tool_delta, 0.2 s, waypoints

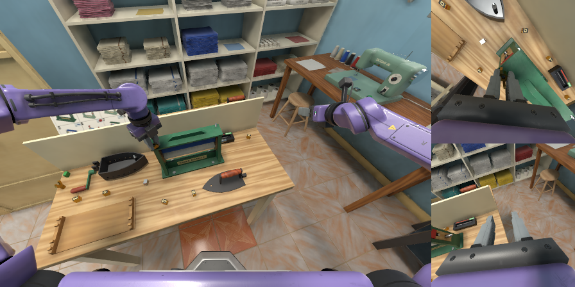R 349 380 477, -9 57 82, 99 0 11, 38. L -242 473 389, 0 100 0, 61 0 79, 17. Base. Head 0 50. Camera 705, 0 77 64, 100 0 0

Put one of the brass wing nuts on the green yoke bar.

R500500501 L501500502500500533483 B500500500
